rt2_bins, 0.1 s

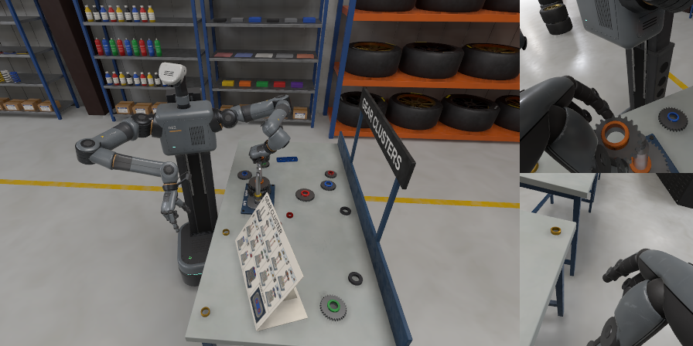R 555 -55 1003, 13 34 -93, 84 -53 -8, 63, tips 16 -8 123, 28 100 125, 6 44 75, -13 40 66. L 337 335 1122, -39 16 -91, 31 95 4, 34, tips 17 -11 124, 26 -79 125, 6 -45 63, -14 -43 57. Base. Camera 1487 91 1881, -80 17 -58, 21 98 0

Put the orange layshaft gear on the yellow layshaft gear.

0 128 128 128 128 128 128 88 128 128 128 128 128 128 128 128 128 128 128 128 128 128 128 128 128 128 205 128 128 128 128 128 128 128 128 128 128 128 128 141 128 122
